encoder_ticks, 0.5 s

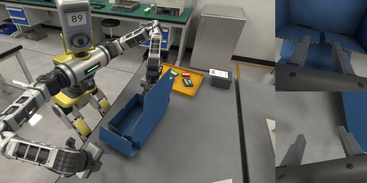R joints 92 71 -89 90 123 -83 20, 441 -305 59, -2 55 -83, 5 83 55, 60. L joints 123 27 -117 102 117 -75 156, 425 99 86, 1 0 -100, -100 -4 -1, 41. Torso joints 241. Base. Camera 752 -517 702, -43 64 -64, 83 56 1
3090,2853,1038,3073,3445,1108,2281,60,3453,2360,714,3205,3381,1193,3822,41,241,0,0,2048

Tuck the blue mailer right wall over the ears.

3109,2825,1010,3157,3436,1171,2367,60,3448,2360,710,3210,3378,1199,3824,42,242,0,0,2048
